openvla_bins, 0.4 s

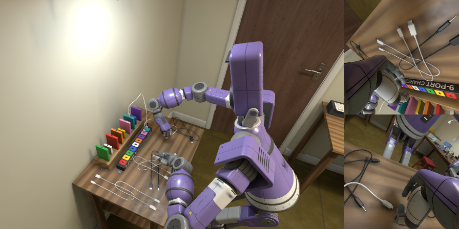R -44 132 1365, -6 76 64, 67 51 -54, 10, tips 17 29 106, 17 65 108, 6 43 74, -10 40 66. L -88 225 1145, -88 -24 42, -38 -19 -91, 19, tips 15 -30 124, 23 -64 125, 6 -64 125, -10 -40 66. Base. Camera 1049, 8 -74 -66

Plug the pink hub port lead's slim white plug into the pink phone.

128 128 128 128 128 127 28 128 128 128 128 128 128 128 128 128 128 128 128 142 107 154 113 115 219 49 128 128 128 128 128 128 128 128 128 128 128 128 128 128 128
